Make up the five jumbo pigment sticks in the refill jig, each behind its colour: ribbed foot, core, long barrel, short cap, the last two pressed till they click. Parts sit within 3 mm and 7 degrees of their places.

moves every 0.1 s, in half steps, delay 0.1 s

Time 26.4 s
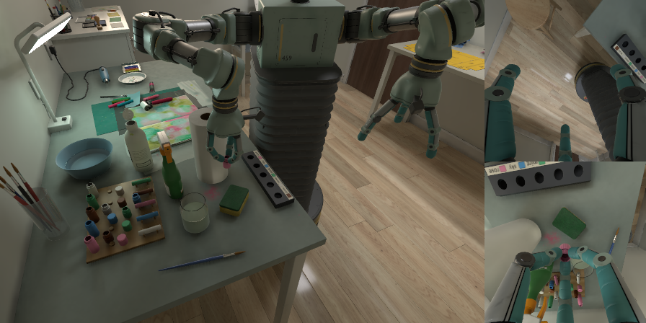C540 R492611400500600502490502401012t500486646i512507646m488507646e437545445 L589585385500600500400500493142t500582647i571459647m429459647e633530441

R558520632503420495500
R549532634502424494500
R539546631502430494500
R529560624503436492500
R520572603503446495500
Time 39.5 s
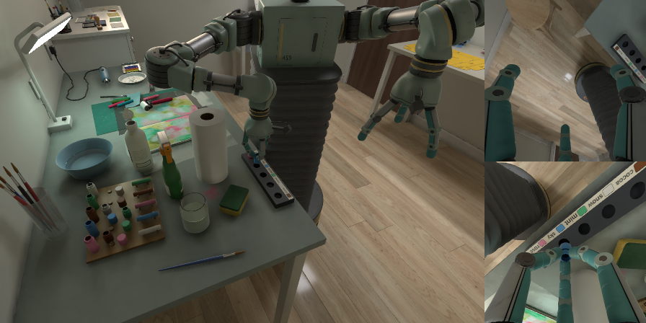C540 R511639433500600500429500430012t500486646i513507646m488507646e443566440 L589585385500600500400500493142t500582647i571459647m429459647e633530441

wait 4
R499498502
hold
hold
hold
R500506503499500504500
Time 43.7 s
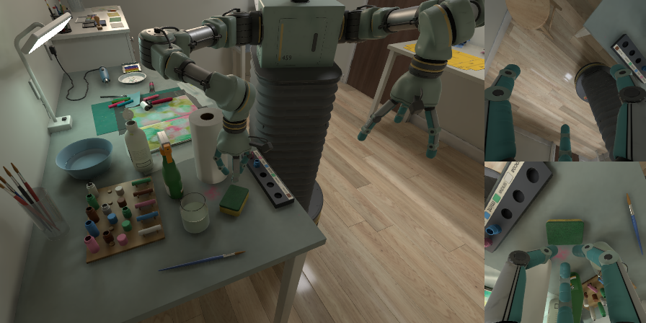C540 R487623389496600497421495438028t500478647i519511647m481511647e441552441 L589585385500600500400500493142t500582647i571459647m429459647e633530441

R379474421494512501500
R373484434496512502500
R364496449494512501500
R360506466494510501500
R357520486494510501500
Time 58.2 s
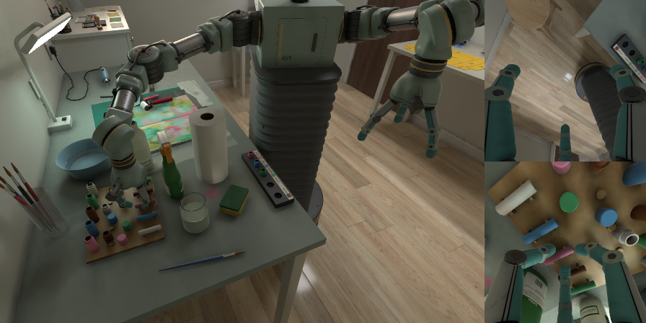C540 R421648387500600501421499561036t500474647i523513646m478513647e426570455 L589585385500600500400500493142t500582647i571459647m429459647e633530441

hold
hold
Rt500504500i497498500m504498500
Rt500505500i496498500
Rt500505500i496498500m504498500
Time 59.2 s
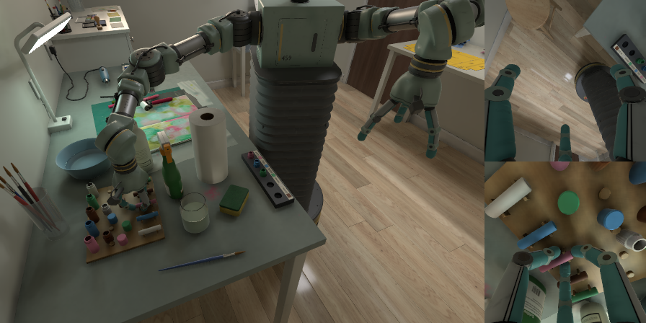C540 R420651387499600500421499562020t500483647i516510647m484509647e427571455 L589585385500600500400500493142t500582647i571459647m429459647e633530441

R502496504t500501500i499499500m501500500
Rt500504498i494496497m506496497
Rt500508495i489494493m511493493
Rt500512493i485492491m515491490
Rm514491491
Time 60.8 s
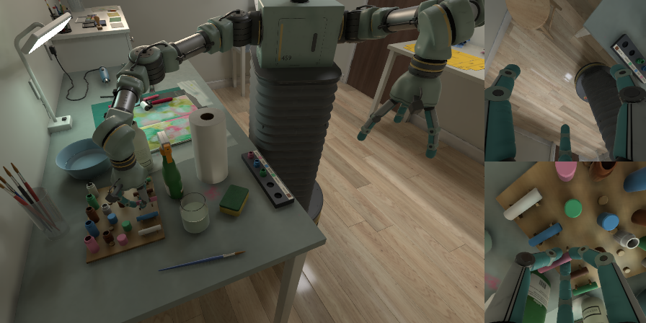C540 R424643383502600501422501562013t500486646i513507645m488507646e430567450 L589585385500600500400500493142t500582647i571459647m429459647e633530441

R590408436503512482500 L500498503t500496500i496502500m504502500
R602402447502512480500 L483502507499500504500t500488500i489506500m511506500
R607400464501514478500m513489491 L460506511500500507500t500488500i490506500m510506500
R610402483502514477500 L432516515500500517500t500490500i491506500m509506500
R614404503505514476500 L410528519497500528500t500494500i491506500m509506500
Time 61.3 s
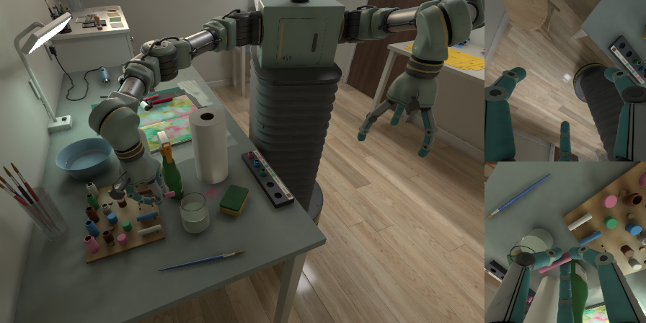C540 R444624370515599502428510569013t500486646i513507645m488507646e442560440 L586586385498600500400498493127t500572647i562464647m438464647e632531440

R615410525506514475500 L390540522498500540500t500495500i490506500m510506500
R612416546506514475500e469488522 L380548523497500549500t500495500i490505500m510505500
R607428567505512476500 L374552521496500556500t500494500i490505500m510505500
R598444580506512477500 L372552521496500561500t500493500i490505500m510505500
R582474581507510480500 L371552526496500564500t500492500i490506500m510506500
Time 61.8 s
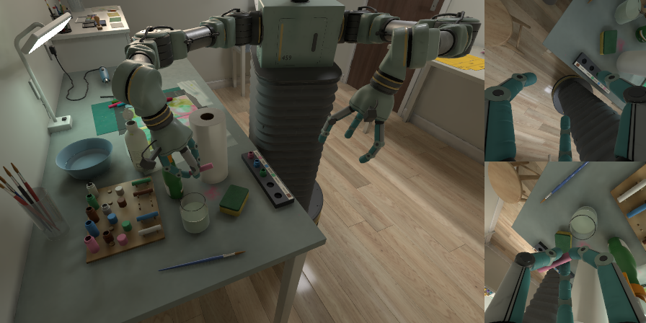C540 R472603378536593502440521577013t500486646i512507645m487507646e434555446 L557596389463593498407463494097t500561647i547473647m453473647e632552436

R566506572506508482500 L371552528496500564500t500491500i490506500m510506500
R557546558504508483500i489492493 L374556528496500561500t500491500i490506500m510506500
R553576546506508485500 L378560523496500556500t500491500i489506500m511506500
R551594529505508486500 L388562516498498548500t500490500i489506500m511506500
R546598518505506486500 L403558509498498538500t500488500i489506500m511507500
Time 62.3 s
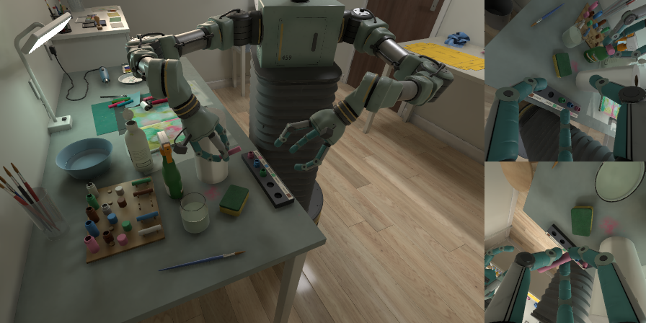C540 R486608391547588503448524582013t500486646i512507645m487507646e428563452 L528608394427569496432427496068t500549647i533481647m467481647e629577436

R539588511 L420548505497498525500t500488500i489507500m511507500
R533570506502502494500 L439538503497500515500t500487500i495503500m505503500
R521540505 L464520502t500487499i495503499m505503499
Lt500490499i498501499m502501499
Lt500491497i486508494m514508494
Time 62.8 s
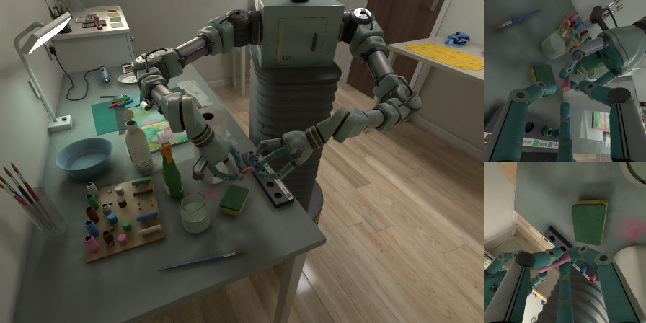C540 R495627393553585504452525584013t500486646i512507645m487507646e429575453 L510619395416553495447415497036t500530647i521488647m479488647e617594439

R502496501 Lt500498500i499501500m501500500
Lt500494498i493504497m507504497
Lt500485494i485509491m516509491
Lt500500501i501500500m499500500
Ri489493494m513488491 L502496504t500504503i509495504m491495504
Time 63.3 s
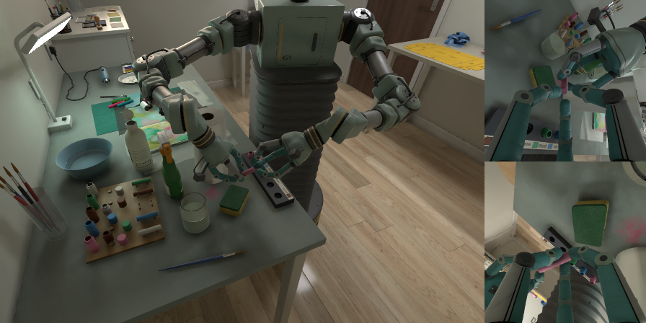C540 R495627393553585504452526584013t500486646i512507645m487507646e429575453 L510619394415553495447415497012t500518644i510494642m490494642e617594439

L504494505
hold
hold
hold
L493504500506502502500
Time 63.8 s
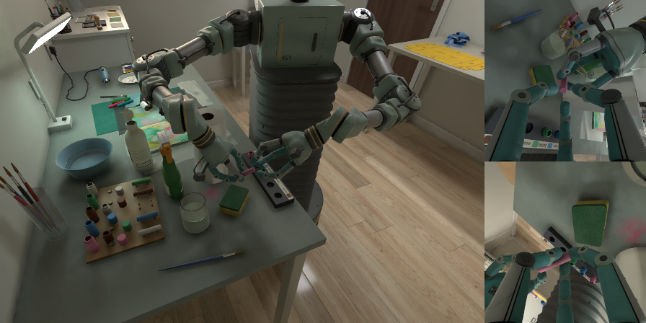C540 R495627393553585504452526584013t500486646i512507645m487506646e429575453 L510618395416553495447415497027t500522647i519489646m481489646e617594439

L483512496509504501500
L478516496509504501500
L478512499
L488506503
hold
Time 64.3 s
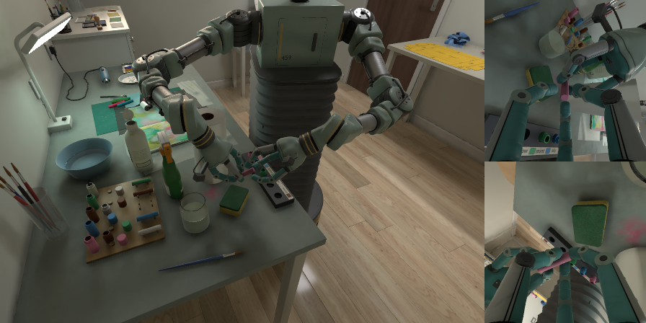C540 R495627393553585504452526584013t500486646i512507645m487506646e429575453 L506621394415553499447415494027t500522647i519489646m481489646e611595438

hold
Lt500496500i497501500m503502500
L502498501t500495500i496502500m504502500
Rt499513493i490493494 Lt500495500m504502500
Lt500495500i496502500m504502500
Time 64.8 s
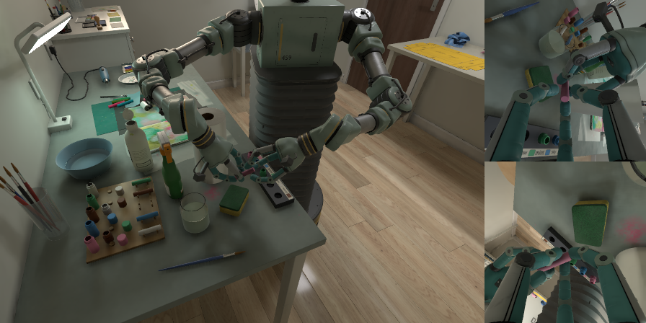C540 R495627393553585504452526584013t500486646i512507645m487506646e429575453 L506622394415553499447415494021t500518647i517490646m484491646e611595438

Lt500495500i496502500m504502500
Lt500495500i496502500m504502500
Lt500495500i496502500m504502500
Lt500500499i496502500m501500500
Lt500497498i497502498m503502498
Lt500492496i491505495m510506494
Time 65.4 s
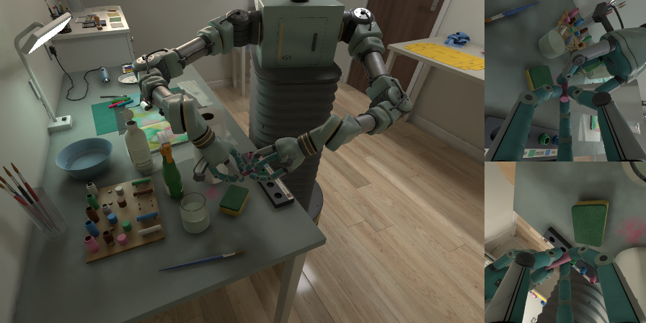C540 R495627393553585504452526584013t500486646i512507645m487506646e429575453 L506622394415553499447415494011t500513647i512493647m487492647e611595438

Lt500490495i489506493m513507492
Lt500491496m512507494
Rt499514493i491493495 Li490506494
Lm511507494
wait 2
Rt500507497i495496498m507494496
Rt500500499i499500500m501500500
Rt500499500i501501500m499501500
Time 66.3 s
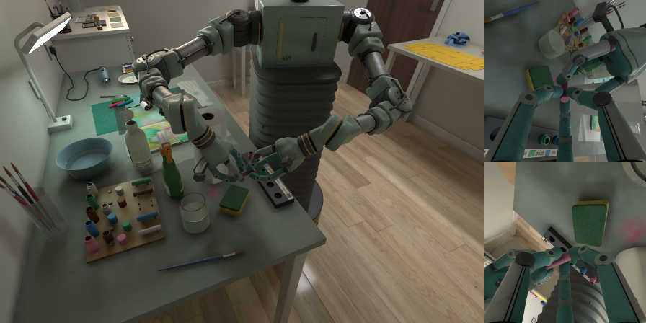C540 R495627393553585504452526584014t500485646i513507646m487507646e429575453 L505622394415553499447415494009t500511646i511494646m488493646e611595438

Rt500498500i502501500m498501500
Rt500497500i503502500m497501500
Rt500492500i507504500m493504500
Rt500491500i507504500m493505500
hold
Rt500497500i503502501
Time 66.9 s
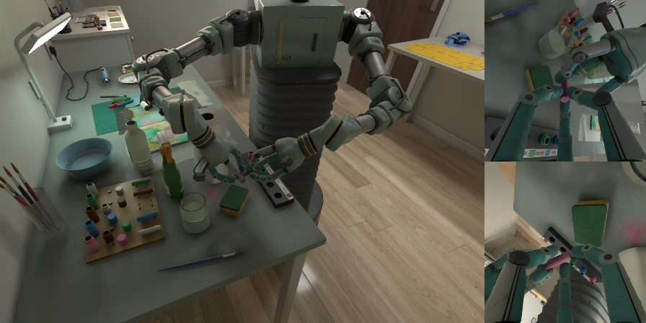C540 R495627393553585504452526584029t500477646i519511646m481510646e429575453 L506622394415553499447415494009t500511646i511494646m488493646e611595438

Ri502501501
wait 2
R489478502 L512492514501498498500
R475460497 L522488531503498492500e523500502
R457448481501506506500 L521486564513490475500e525480493
R445450463506512512500 L510486593524480456500e507448480
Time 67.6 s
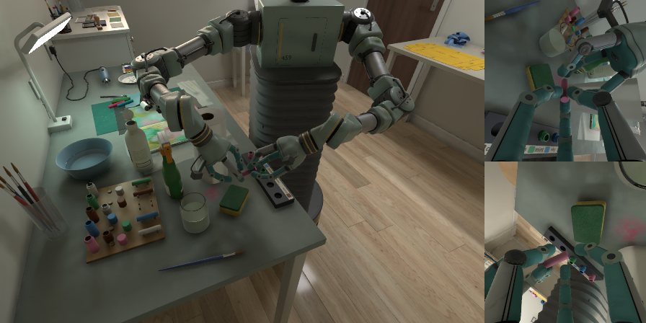C540 R492624393553585504452526584036t500474646i522513647m478513646e428573453 L507621396416554499446416493009t500511646i511494646m488493646e614595439

R424458445510522520500 L498482609533470437500t500490495i488507493m513508492e473408466
R406466432511528525500 L490480613535460427500t500489494i486508491m515509490
R388484432514536532500 L485480614533452420500t500488494i485509491m516509490
R381498437514540535500 L482482618528446417500
R376518453512544538500 L485486617520446421500i485508491
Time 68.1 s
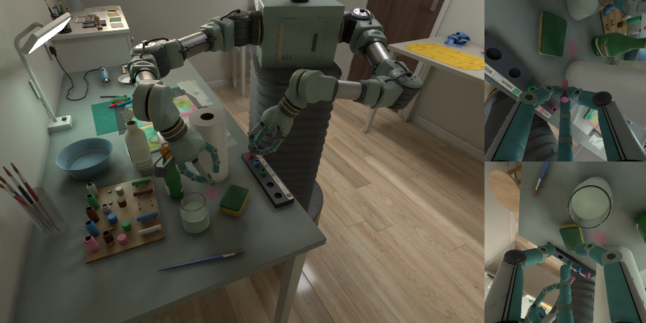C540 R473616380540592503465512593036t500474646i522513647m478513646e433563447 L507619419451587499421455459008t500511646i511494646m489494646e605575432

R376536468509546539500 L488494617511450429500
R381556488506544539500 L492508597506464450500
R390574505503542537500 L496520574504480471500
R410582519502536531500 L503520541t500490495i487507492m514509492
R431582527500530524500 Lt500492496i490506494m511507494
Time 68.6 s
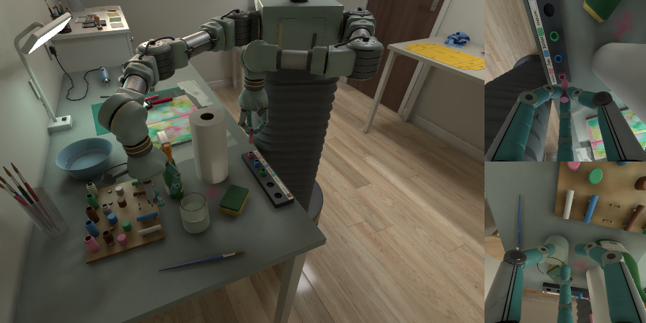C540 R444626373512599501498499600036t500474646i522513647m478513646e438562443 L505620443498600500428498430008t500511646i511494646m489493646e576558434

R456572527498518516500 L504500505500500500500
R473562525499510509500 L500498503
R487538515499504504500
R496516509
R502500504
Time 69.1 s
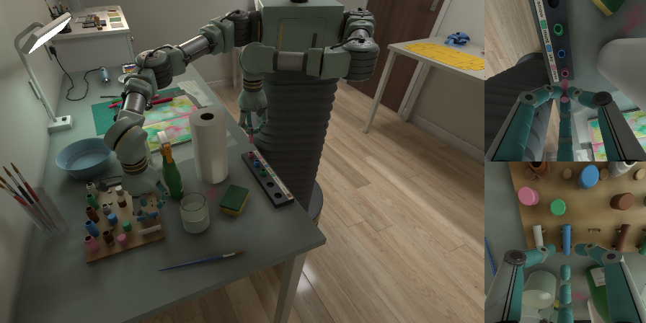C540 R432643377500600500513500599036t500474646i522513647m478513646e434570447 L505621445500600500429500430008t500511646i511494646m489493646e575558435

hold
hold
hold
L502522497508500503500
L504544491517500504500
L508554486527498507500
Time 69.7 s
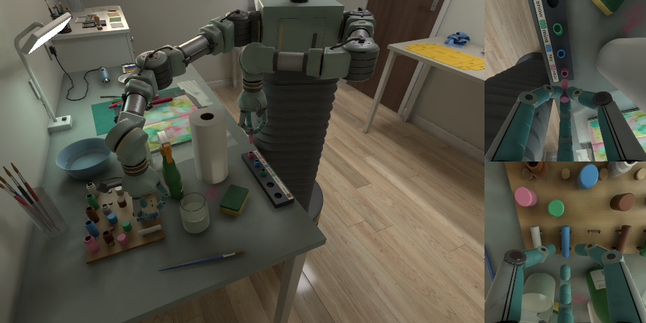C540 R432644377500600500513500599036t500474646i522513647m478513646e434570447 L505622445499600501429500430008t500511646i511494646m489493646e575559434

L507544483533500509500
L507532487529500508500
L506520492518500506500
L503510495
L503502495500500500500
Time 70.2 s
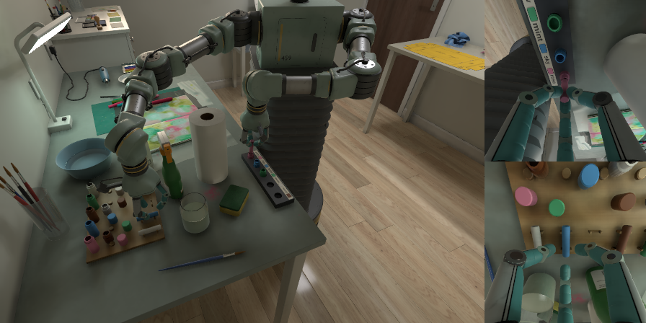C540 R432644377500600500513500599036t500474646i522513647m478513646e434570447 L506633442494597522429511431008t500511646i511494646m489493646e580571434

L499498504490500497500
L500496514477500494500
L496498522470500493500
L498502523470500493500
L498504516479500495500
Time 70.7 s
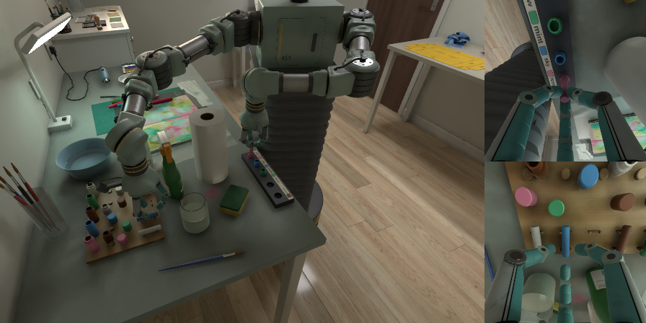C540 R432644377500600500513500599036t500474646i522513647m478513646e434570447 L506633443497599512429506430008t500511646i511494646m489493646e578569434

L501506508
hold
L503502502
hold
hold
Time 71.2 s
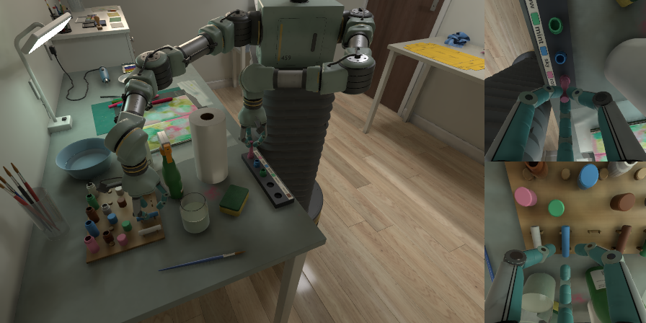C540 R432644377500600500513500599036t500474646i522513647m478513646e434571447 L506635444499600503429501429008t500511646i511494646m489493646e576568435

hold
Lt500496498i494503497m506503497
R502496504 Lt500499500i499500500m501500500
Lt500501500i501499500m499499500
Lt500503500i502499500m498499500
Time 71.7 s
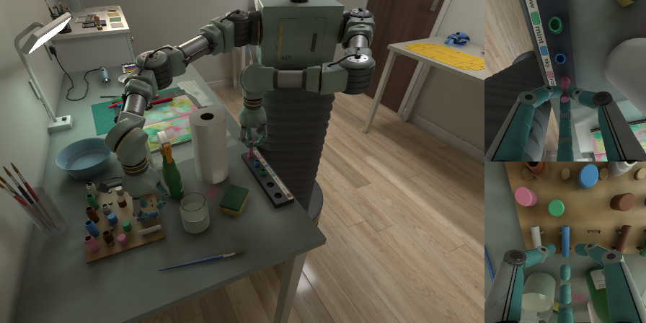C540 R432644377500600500513500599036t500474646i522513647m478513646e434570447 L506635444499600503429502429010t500511646i512493646m488493647e576568435

Lt500504499i503498499m497499499
Lt500509500i507496500m493496500
Li506497500m495497500
hold
hold
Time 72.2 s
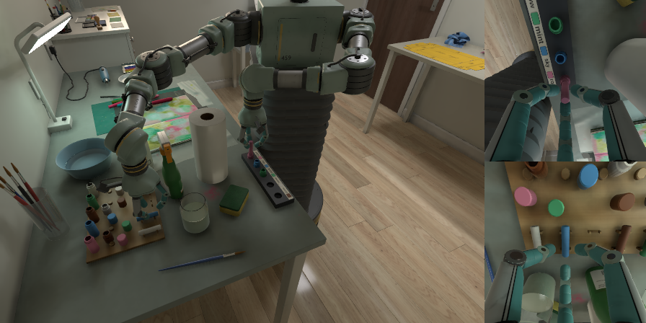C540 R432644377500600500513500599036t500474646i522513647m478513646e434570447 L506635444499600503429502429025t500520646i518490646m482490646e576568435

hold
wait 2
R502512504
R504526505
R504534505
R504530505
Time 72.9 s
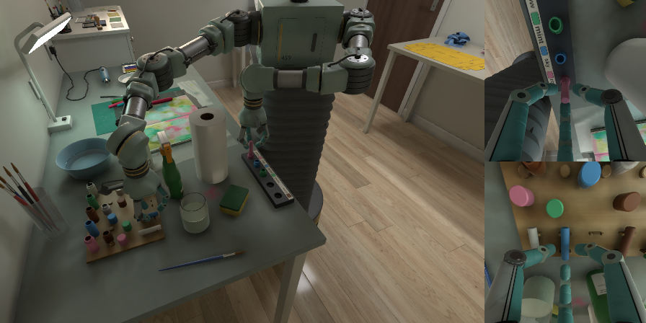C540 R432648378500600500513500599036t500474646i522513647m478513646e435573447 L506635444499600503429502429027t500522647i519489646m481489646e576568435

R502518504
hold
hold
Rt500504500i496498500m503498500
Rt500505500m504498500
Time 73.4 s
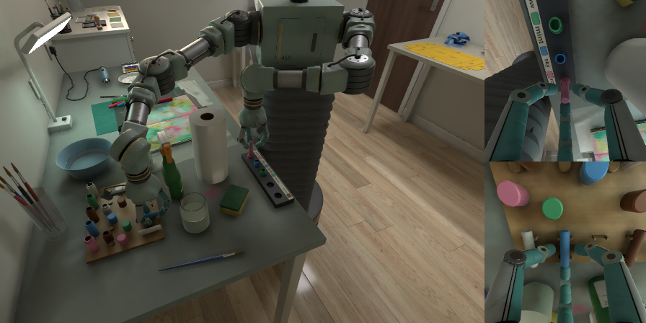C540 R432651378500600500513500599036t500474646i522513647m478513646e435574447 L506635444499600503429502429027t500522647i519489646m481489646e576568435

Ri495497500
Rt500505500i495497500m504498500
Rt500505500i495497500m504498500
Ri495497500m504498500
Rt500505500i495497500m504497500
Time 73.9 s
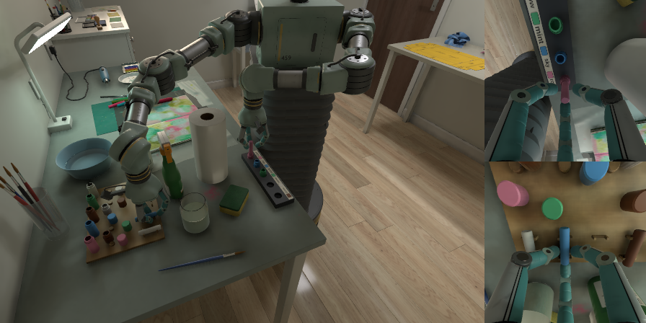C540 R432651378500600500513500599019t500483646i514508647m484510647e435574447 L506635444499600503429502429027t500522647i519489646m481489646e576568435

Rt500505500i495497500m504497500
Rt500501500i498499499m501499500
Rt500505497i492495495m507496496
Rt500510494i486492491m513492492
Rt500513493i484490489m516491490
